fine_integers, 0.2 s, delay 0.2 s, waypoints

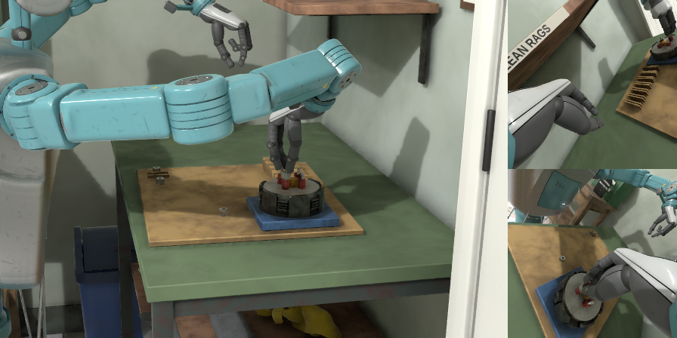R 547 -312 121, -1 0 -100, -16 99 0, 5, tips 15 37 125, 24 57 125, 7 57 125. L 641 114 235, 13 -11 -98, -74 65 -18, 1, tips 16 -35 124, 16 -59 125, 7 -43 74. Base. Camera -154 -1614 561, 42 86 -29, 90 -44 1
54712,-31239,12139,2532,-31236,-65,524,1487,3697,12489,2423,5709,12518,664,5735,12545,64097,11362,23508,-12512,27892,-2441,89,1568,-3501,12422,1572,-5864,12541,653,-4316,7449,0,0,0

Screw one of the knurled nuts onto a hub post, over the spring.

54729,-31197,12107,13652,-28223,47,638,1486,3658,12488,2376,5615,12517,654,5863,12612,64091,11386,23501,-12512,27903,-2454,139,1552,-3397,12497,1564,-5869,12540,679,-4333,7403,-12,-3,-1
